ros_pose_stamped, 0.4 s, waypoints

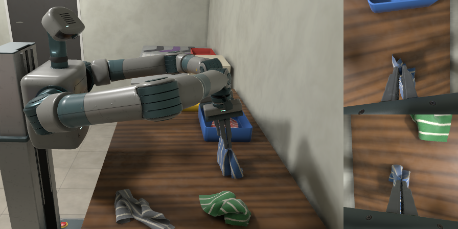R 685 -138 132, 22 6 -97, -98 2 -22, 3. L 678 -29 132, 21 -6 -97, 98 -2 21, 8. Base. Camera 449 -1204 676, 2 93 -37, 100 -2 2
right_pose: {position: {x: 0.6847, y: -0.1384, z: 0.1322}, orientation: {x: -0.696, y: 0.709, z: -0.056, w: 0.098}}
right_gripper: {position: 0.0034}
left_pose: {position: {x: 0.6777, y: -0.0295, z: 0.1322}, orientation: {x: 0.712, y: 0.693, z: 0.054, w: 0.098}}
left_gripper: {position: 0.0085}
base: {forward: 0.0000, left: 0.0000, turn_left: 0.000}

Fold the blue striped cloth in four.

right_pose: {position: {x: 0.6407, y: -0.1371, z: 0.0960}, orientation: {x: -0.695, y: 0.700, z: -0.092, w: 0.134}}
right_gripper: {position: 0.0008}
left_pose: {position: {x: 0.6342, y: -0.0289, z: 0.0949}, orientation: {x: 0.711, y: 0.684, z: 0.089, w: 0.133}}
left_gripper: {position: 0.0057}
base: {forward: 0.0000, left: -0.0002, turn_left: 0.000}
